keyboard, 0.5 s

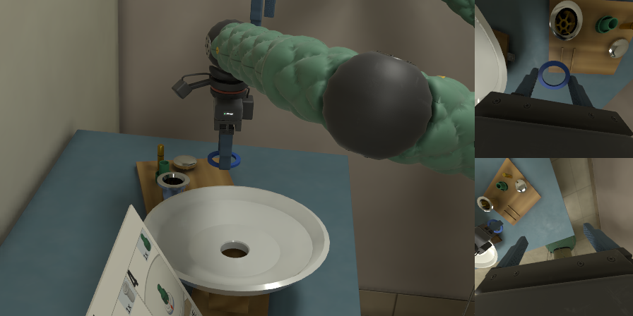R 78 452 1462, 0 100 0, 26 0 97, 110. L 15 632 1214, 0 100 0, -4 0 100, 60. Camera 765, 3 47 88, 100 -6 0

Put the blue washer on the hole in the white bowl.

R> s1 L> d10 r34 s111 e8 x4
